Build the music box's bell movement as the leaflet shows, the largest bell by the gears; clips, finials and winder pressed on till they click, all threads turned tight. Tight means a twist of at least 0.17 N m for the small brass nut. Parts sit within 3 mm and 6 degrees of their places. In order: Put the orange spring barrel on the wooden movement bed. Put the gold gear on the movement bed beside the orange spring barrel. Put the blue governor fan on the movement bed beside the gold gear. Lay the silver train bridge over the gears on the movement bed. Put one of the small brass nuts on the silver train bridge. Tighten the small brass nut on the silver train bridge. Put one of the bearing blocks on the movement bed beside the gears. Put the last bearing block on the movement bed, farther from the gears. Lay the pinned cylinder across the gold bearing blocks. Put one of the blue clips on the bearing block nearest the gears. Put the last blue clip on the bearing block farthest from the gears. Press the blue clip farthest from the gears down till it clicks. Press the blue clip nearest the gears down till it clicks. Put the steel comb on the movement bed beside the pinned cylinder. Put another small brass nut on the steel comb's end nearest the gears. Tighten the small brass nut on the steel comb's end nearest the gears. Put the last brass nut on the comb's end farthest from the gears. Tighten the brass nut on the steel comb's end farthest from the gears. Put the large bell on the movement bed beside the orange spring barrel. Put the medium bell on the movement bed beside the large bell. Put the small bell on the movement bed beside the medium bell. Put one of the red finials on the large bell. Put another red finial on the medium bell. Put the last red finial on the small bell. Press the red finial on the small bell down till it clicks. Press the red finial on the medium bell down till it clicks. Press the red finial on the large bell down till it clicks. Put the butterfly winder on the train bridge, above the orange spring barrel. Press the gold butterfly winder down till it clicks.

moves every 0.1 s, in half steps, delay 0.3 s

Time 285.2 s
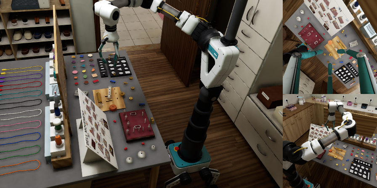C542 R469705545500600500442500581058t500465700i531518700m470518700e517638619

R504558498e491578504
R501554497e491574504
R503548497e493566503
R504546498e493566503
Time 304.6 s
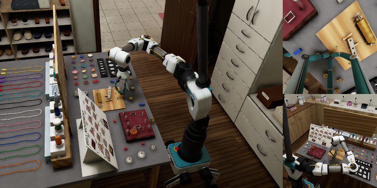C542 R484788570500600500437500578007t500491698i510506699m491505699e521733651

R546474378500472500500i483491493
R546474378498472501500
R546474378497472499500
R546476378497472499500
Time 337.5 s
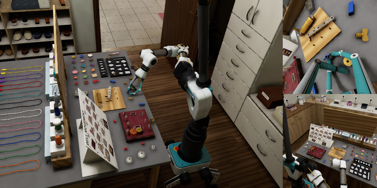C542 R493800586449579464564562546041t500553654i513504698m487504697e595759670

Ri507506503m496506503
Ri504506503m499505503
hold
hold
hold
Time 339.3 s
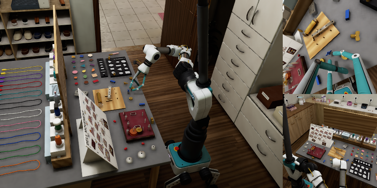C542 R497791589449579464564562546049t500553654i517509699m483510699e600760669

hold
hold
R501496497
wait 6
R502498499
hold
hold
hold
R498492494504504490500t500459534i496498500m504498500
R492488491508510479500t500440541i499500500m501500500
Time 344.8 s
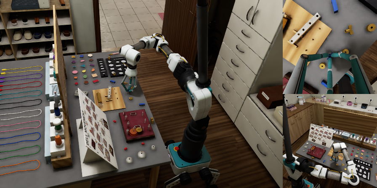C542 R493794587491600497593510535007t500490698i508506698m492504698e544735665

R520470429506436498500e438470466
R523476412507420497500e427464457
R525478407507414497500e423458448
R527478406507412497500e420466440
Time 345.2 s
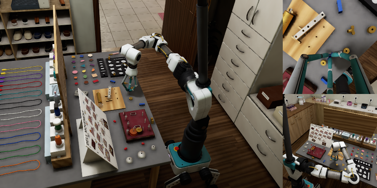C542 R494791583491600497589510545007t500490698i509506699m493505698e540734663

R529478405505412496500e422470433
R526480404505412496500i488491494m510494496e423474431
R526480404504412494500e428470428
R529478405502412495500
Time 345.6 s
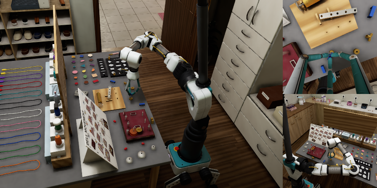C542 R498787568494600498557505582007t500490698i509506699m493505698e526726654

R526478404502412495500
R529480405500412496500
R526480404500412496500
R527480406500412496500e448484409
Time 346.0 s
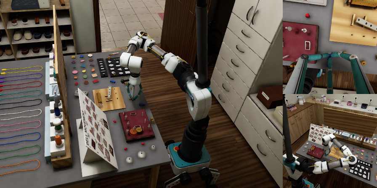C542 R503784552498600499507501600007t500490698i509505698m493505698e512721640

R527480406499412494500
R527480406499412494500
R526480404498412494500
R526480404498412494500
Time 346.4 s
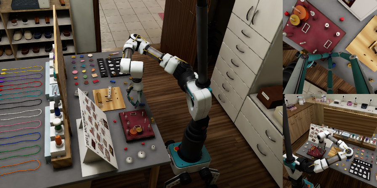C542 R507781535501600500455501589007t500490698i509505698m493505698e501717623

R526480404495412493500e471500401
R529478405495412493500
R527480406494412492500i488490494m510495496
R528480408495414493500
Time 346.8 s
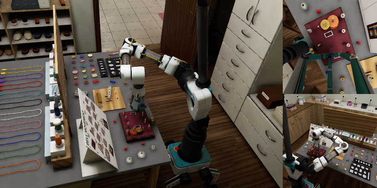C542 R512777519505600501416503554007t500490698i509505698m493505698e493716604

R525484411495420493500
R520496430494436496500
R515510454496458495500
R508514479497478497500
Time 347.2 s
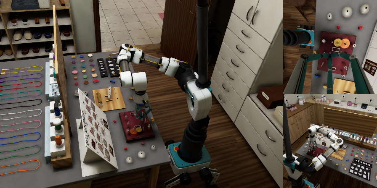C542 R516774505508600502401508511007t500490698i509505698m493505698e489716586

R505508491
Ri487489494m511494496
Ri487489493
Rt500510497m512494495
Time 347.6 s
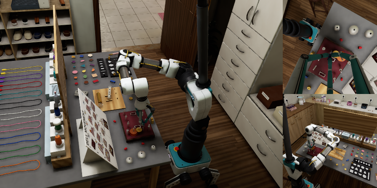C542 R519775493511599503404511474007t500490698i509505698m493505698e488719575

Ri486489493
R503498501498498505500t500511496i485488493m512493495e501492508
R503500503492494512500t500512496
R504502505489492515500m513493495
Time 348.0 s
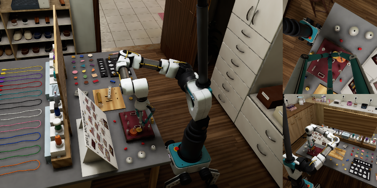C542 R519775493511599503404511473007t500489698i509505698m493505698e488719575

R503504503490494513500i484488492
R503508501495496509500t500513495m513493494
R502510499i483488492m514493494
R504512498m514492494
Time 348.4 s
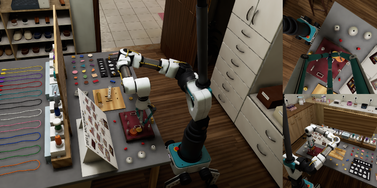C542 R519776493506600499405505470006t500489698i509505698m493504698e489717577

R504512498t501514495i482487491
R504512498
R502512499
R502510499
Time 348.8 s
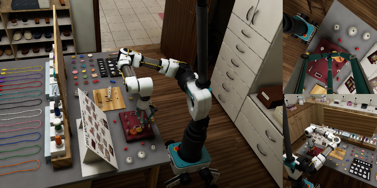C542 R519777494502600497405501469006t500490698i509505698m493504698e489718578

R502510499
R504510498
R504512498
R504512498
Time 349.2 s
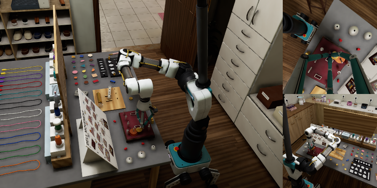C542 R519780494502600497405501469006t500490698i509505698m493504698e488719578

R501512497
R501510497
R502510499
R502512499
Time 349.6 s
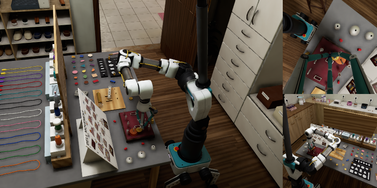C542 R519782494502600497405501469006t500490698i509505698m493504698e488720578

R504512498
R504512498
R504510498
R502508499
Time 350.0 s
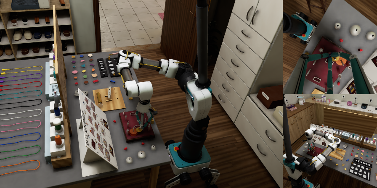C542 R519784494502600497405501469006t500490698i509505698m493504698e488721579

hold
R502502499
hold
hold
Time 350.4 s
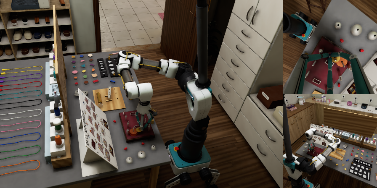C542 R519787494502600497405501469006t500490698i509505698m493504698e488723578

hold
Rt500507498i491493496m507496497
Rt500499500i500500501m500500501
Ri501500500m499500500
Rt500499500i501501500m499501500
Rt500499499i502501499m498501499
Rt500499500
Rt500499500
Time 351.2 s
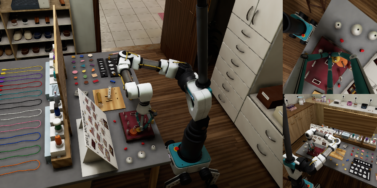C542 R519787494502600497405501469010t500488699i510506699m492505699e487723579

hold
R504490498t500499501i501501501m497502501
R504478498t500498501m496502501
R503460497i502501501
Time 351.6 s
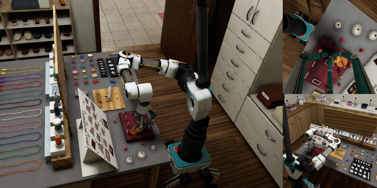C542 R519787494502600497405501469013t500486698i512507698m490506698e487723579

R502444499m498501501
R502438499t500499500e508466503
R502446499
R504462498
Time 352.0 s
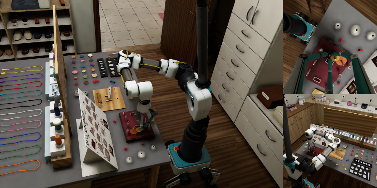C542 R519783494502600497405501469018t500485699i513508699m487508699e488722578

hold
hold
hold
hold
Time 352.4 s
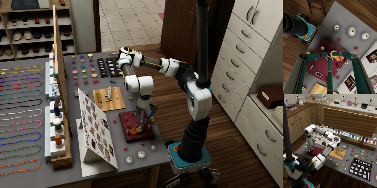C542 R519775494502600497405501469019t500484699i514508699m486508700e489716578

Rt500496501i504502501m496502501
Rt500477505i520512505m480511505
Rt500451506i545526506m455526506
Rt500440501i559534500m441534500
Rt500447495i549528495m451528494
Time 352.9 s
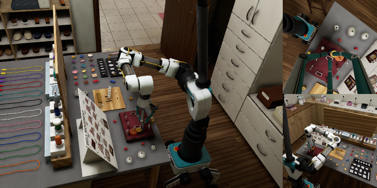C542 R519774494502600497405501469024t500481700i516509700m484509700e489716578

Rt500468494
Ri510506497
hold
hold
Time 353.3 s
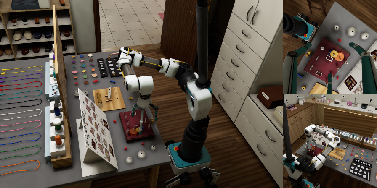C542 R519774494502600497405501469166t500412701i578545701m422545701e489716578

R490500517500502500500t500506500i495497500m505497500
R476502536t500511500i490495500m510494500
R458506566499506498500t500512500i491495500m511494500
R445508586497508499500t500511500i491495499m510494500
R435512602497510499500t500511500i491495500m510494500
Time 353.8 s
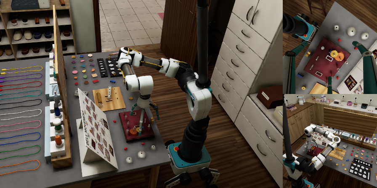C542 R518774494502600497405501469175t500405700i582547700m418547699e489716579

R430512610497508499500t500511500i491495500m510494500e527532634
R428514611499508498500t500511500i490494500m510494500e535526628
R428512611499510498500t500511500i491494500m510494500
R430512610500510500500t500511500i491494500m511494500
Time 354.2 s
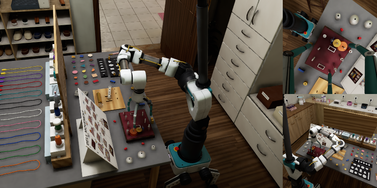C542 R509776507503600495404501473144t500422700i569540700m432539700e490720596

R430512610498510501500t500511500i490494500m511494500
R428512611497510499500t500511500i490495500m511494500
R428512611499510498500t500511500i490495500m511494500
R428512611499510498500t500512500i490494500m510494500
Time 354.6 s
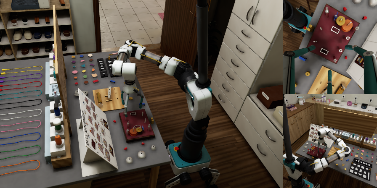C542 R496778527504600494402502478116t500436700i557533700m445531699e497725618

R428512611500508500500t500512497i490494500m510494491e555518572
R428512611500508500500t500512486i490494493m510494481e554512566
R428512611500510500500t500512476i490494483m510494472
R428512611497510499500t500512472i490494473m509495477
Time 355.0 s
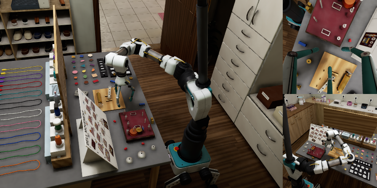C542 R485781544504600492401503483090t500449700i546527700m457525699e506730634

R428512611497510499500t500506484i490495475m503499487
R431514608497508499500t500503492i497499487m502499496
R438518598500508500500t500502498i497499494
R457526568t500501500i500500502m503498499
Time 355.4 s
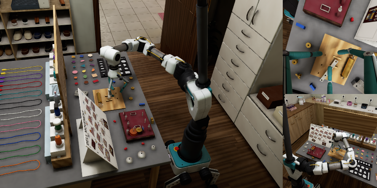C542 R472783563505599491401504489055t500466680i532518688m473516675e515733645

R478534535t500505497i495496496m507496497
R494528511t500501500i499499499m501499500
R499514503501502502500m498501501
Rt500498501
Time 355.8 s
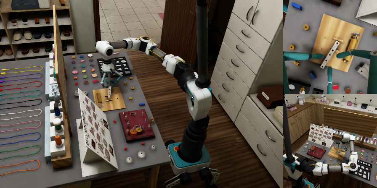C542 R460786582506599489400505493044t500472668i525515668m476514668e520735649

hold
hold
hold
R503514497
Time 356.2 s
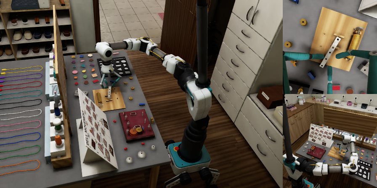C542 R458791585505599489400504495041t500473668i523513667m477513667e521736650

R503534497
R503552497e503510503
R502556499500502500500
R502552499
R502544499
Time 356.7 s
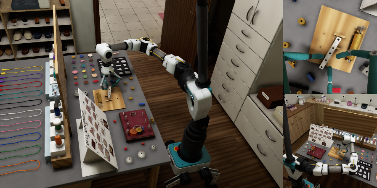C542 R458795585505599489400504495042t500473667i523513667m476514668e521737650

R502528499
hold
hold
hold
